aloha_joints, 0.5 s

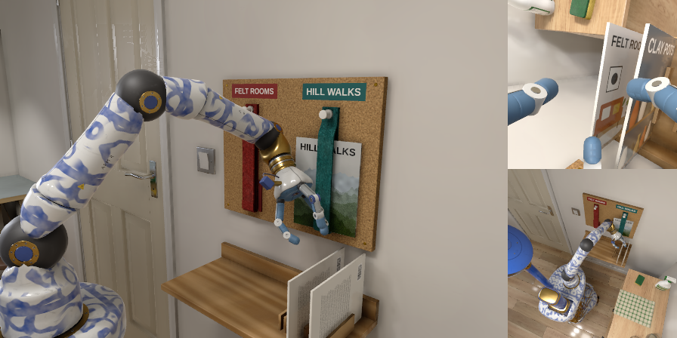R joints 37 32 25 85 -58 77 -58, 494 -334 255, -18 -65 -74, 38 65 -66, 68, tips 0 -42 147, 36 21 147, -37 21 147. Torso joints 518. Base. Camera -174 -738 554, 74 64 -21, 65 -76 0
[0.648, 0.564, 0.445, 1.481, -1.009, 1.339, -1.013, 0.48, 0.000, -0.042, 0.147, 0.036, 0.021, 0.147, -0.037, 0.021, 0.147, 0.518, 0.000, 0.000, 0.000]

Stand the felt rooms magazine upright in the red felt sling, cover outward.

[0.810, 0.636, 0.497, 1.311, -0.791, 1.306, -0.989, 0.48, 0.000, -0.042, 0.147, 0.036, 0.021, 0.147, -0.037, 0.021, 0.147, 0.518, 0.000, 0.000, 0.000]
